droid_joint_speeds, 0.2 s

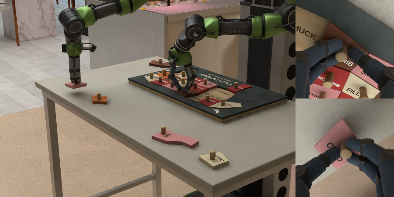R joints 4 33 47 -30 -95 -63, 626 -306 915, 6 9 -99, 50 86 11, 6, tips 0 -14 146, 12 10 147, -12 9 147. L joints -37 -12 102 20 -61 147, 335 -12 897, -7 6 -100, 41 -91 -9, 9, tips 0 13 146, 12 -12 147, -12 -14 147. Torso joints 794. Base. Camera 1424 1324 1475, -54 -77 -34, -82 58 -2

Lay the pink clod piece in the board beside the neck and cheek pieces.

[0.09, -0.58, 1.32, 0.52, -0.50, -0.05, 0.99, 0.000, 0.030, -0.008, 0.000, -0.020, -0.004, 0.000, 0.007, -0.002, 0.01, -0.02, 0.21, -0.03, -0.19, 0.07, 0.82, 0.000, 0.020, 0.000, 0.000, -0.028, -0.001, 0.000, -0.031, 0.001, 0.000, 0.000, 0.000, 0.00]
